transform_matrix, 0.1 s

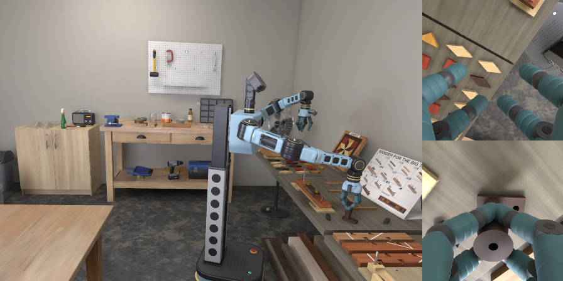R 601 -320 71, 0 0 -100, 88 -48 0, 0, tips 20 -1 129, 19 5 131, -19 2 129, -19 -4 130. L 394 250 347, 0 -1 -100, -69 -73 0, 48, tips 19 32 131, 19 -32 131, -19 -13 131, -19 13 131. Base. Camera 236 -1767 660, -22 95 -21, 97 23 4
right matrix: 0.479 0.878 0.003 0.601 0.878 -0.479 -0.001 -0.320 0.001 0.003 -1.000 0.071; gripper: 0.000; thumb: 0.020 -0.001 0.129; index: 0.019 0.005 0.131; middle: -0.019 0.002 0.129; ring: -0.019 -0.004 0.130
left matrix: 0.728 -0.686 0.002 0.394 -0.686 -0.728 -0.005 0.250 0.005 0.003 -1.000 0.347; gripper: 0.048; thumb: 0.019 0.032 0.131; index: 0.019 -0.032 0.131; middle: -0.019 -0.013 0.131; ring: -0.019 0.013 0.131
base: 0.000 0.000 0.000

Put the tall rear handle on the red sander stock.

right matrix: 0.479 0.878 0.004 0.602 0.878 -0.479 0.000 -0.320 0.002 0.003 -1.000 0.082; thumb: 0.018 0.010 0.123; index: 0.019 -0.015 0.119; middle: -0.019 -0.014 0.119; ring: -0.019 0.015 0.119
left matrix: 0.728 -0.686 0.002 0.394 -0.686 -0.728 -0.007 0.250 0.006 0.004 -1.000 0.347; ring: -0.019 0.013 0.130
